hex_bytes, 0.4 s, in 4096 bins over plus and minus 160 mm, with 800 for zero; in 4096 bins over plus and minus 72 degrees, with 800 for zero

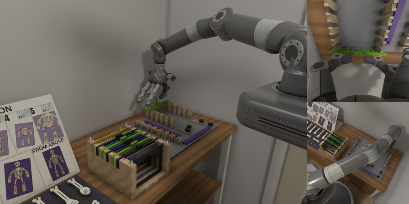R 43 458 1287, 0 100 0, -64 0 -77, 31, tips 0 -28 158, 30 125 157, 0 26 160, -30 125 156. Base. Camera 559, 1 35 94, 100 -4 0

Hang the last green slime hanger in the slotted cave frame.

7F780B8B6800800800CCA800800800800800800800800800800800800800800800
